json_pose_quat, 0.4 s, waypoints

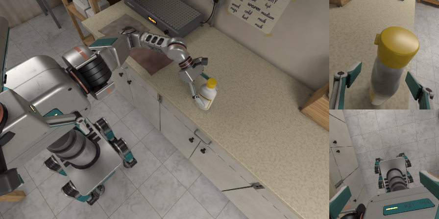R 338 59 450, 0 0 -100, 0 -100 0, 144. L 399 629 108, 76 9 -64, 12 -99 0, 100. Camera 565 161 851, -31 32 -89, 70 71 2
{"right": {"position": [0.338, 0.059, 0.450], "rotation": [0.001, -1.000, 0.001, -0.001], "gripper": 0.144}, "left": {"position": [0.399, 0.629, 0.108], "rotation": [0.024, -0.905, -0.055, -0.421], "gripper": 0.100}}

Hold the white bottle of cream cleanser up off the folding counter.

{"right": {"gripper": 0.110}, "left": {"rotation": [0.025, -0.905, -0.056, -0.421], "gripper": 0.060}}
